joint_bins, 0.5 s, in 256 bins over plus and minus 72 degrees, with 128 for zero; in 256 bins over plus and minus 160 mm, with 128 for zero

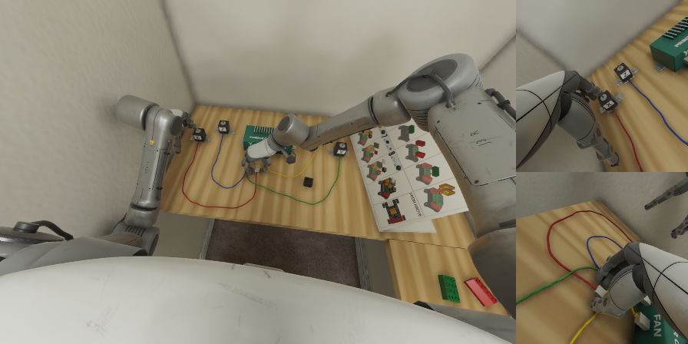R joints 84 23 -124 81 -10 17 84, 529 85 16, 0 0 -100, -18 98 0, 29, tips 15 28 134, 26 74 136, 7 73 135, -11 43 72. L joints 11 18 2 123 16 -96 11, 558 353 121, 0 0 -100, -100 0 0, 104, tips 9 10 133, 25 -112 135, 6 -113 135, -11 -113 131. Torso joints 840. Camera 124 13 664, 52 9 -85, 17 -99 0

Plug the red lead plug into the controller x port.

128 128 128 127 128 129 127 39 129 134 127 128 121 128 128 120 128 128 128 128 128 128 128 128 128 128 128 255 128 128 128 128 128 128 128 128 128 128 128 128 128
